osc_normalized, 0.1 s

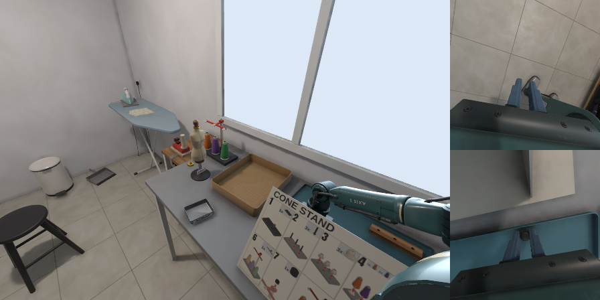R 406 -446 830, -6 15 -99, 91 42 1, 19. L 61 353 487, 21 -1 -98, 49 -86 12, 15. Base. Camera 115 -30 1450, 81 -28 -51, -33 -95 0

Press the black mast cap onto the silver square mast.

[0.014, -0.041, 0.107, -0.001, -0.001, -0.122, 0.99, 0.000, 0.000, 0.000, 0.000, 0.000, 0.000, 0.73, 0.000, 0.000, 0.000]
